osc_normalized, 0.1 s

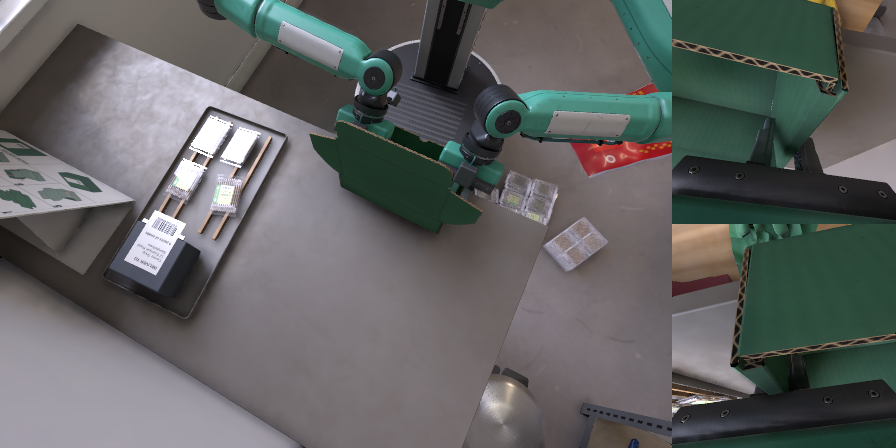R 618 -38 804, 59 -5 -81, 10 99 2, 9. L 641 180 834, 59 -7 -80, 10 100 -2, 21. Base. Camera 967 138 1588, -26 -19 -95, -41 91 -7

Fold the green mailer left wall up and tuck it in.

[0.000, 0.000, 0.000, 0.000, 0.000, 0.000, 1.00, -0.001, 0.003, 0.002, 0.000, 0.004, 0.001, 0.78, 0.000, 0.000, 0.000]
